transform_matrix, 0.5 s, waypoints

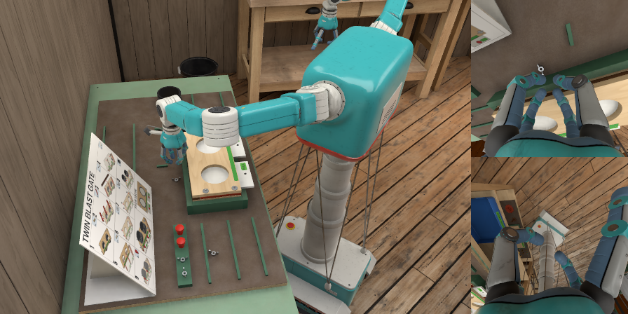R 288 -399 213, 0 0 -100, -99 11 0, 27, tips 0 -20 111, 96 0 108, 0 21 111, -95 0 110. L 427 467 103, -1 -1 -100, 92 -38 -1, 20, tips 0 17 123, 17 0 123, 0 -17 123, -17 0 123. Base. Camera -357 1322 1135, 40 -63 -67, -84 -55 2
right matrix: -0.113 -0.994 -0.002 0.288 -0.994 0.113 0.003 -0.399 -0.003 0.002 -1.000 0.213; gripper: 0.027; thumb: 0.000 -0.020 0.111; index: 0.096 0.000 0.108; middle: 0.000 0.021 0.111; ring: -0.095 0.000 0.110
left matrix: 0.385 0.923 -0.008 0.427 0.923 -0.385 -0.005 0.467 -0.008 -0.006 -1.000 0.103; gripper: 0.020; thumb: 0.000 0.017 0.123; index: 0.017 0.000 0.123; middle: 0.000 -0.017 0.123; ring: -0.017 0.000 0.123
base: 0.000 0.000 0.000

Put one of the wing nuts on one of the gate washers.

right matrix: -0.127 -0.992 0.000 0.288 -0.992 0.127 0.005 -0.399 -0.005 0.001 -1.000 0.214; gripper: 0.028; thumb: 0.000 -0.021 0.111; index: 0.096 0.000 0.109; middle: 0.000 0.020 0.111; ring: -0.097 0.000 0.108
left matrix: 0.001 1.000 -0.008 0.430 1.000 -0.001 -0.004 0.499 -0.004 -0.008 -1.000 0.058; ring: -0.017 0.000 0.124
base: -0.001 0.000 0.000
